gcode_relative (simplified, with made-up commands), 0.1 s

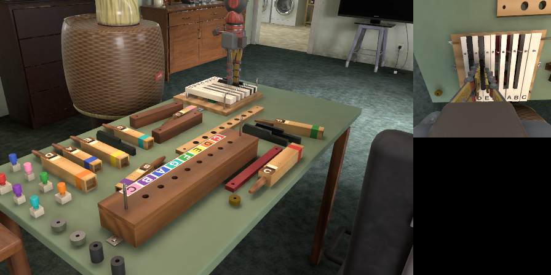R 486 51 71, 1 1 -100, -27 -96 -1, 10. Base. Camera 853 -1209 468, -31 84 -44, 93 36 3

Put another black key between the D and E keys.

G91 G1 X-0.2 Y-0.2 Z-0.4 A0.0 B0.0 C0.0 S19.8
